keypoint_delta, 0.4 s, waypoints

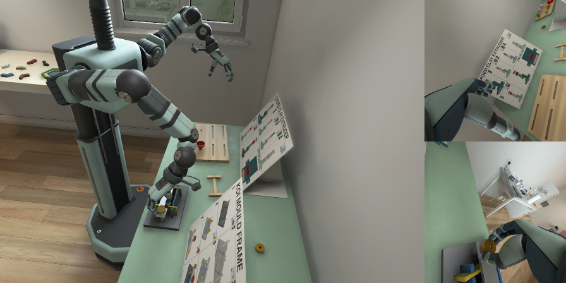R -132 705 554, 1 100 0, -86 0 -51, 23, tips 10 21 104, 20 57 105, 5 56 105, -9 36 47. L 60 462 1105, 0 100 0, -90 0 43, 81, tips 13 10 103, 18 -89 104, 3 -89 105, -11 -90 102. Base. Camera 792, 3 60 80, 100 -6 0

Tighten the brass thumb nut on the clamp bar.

R500500498504500503496501498t500498500i500502500m500502500r500500500 L499500499501499501501499501 B500500500
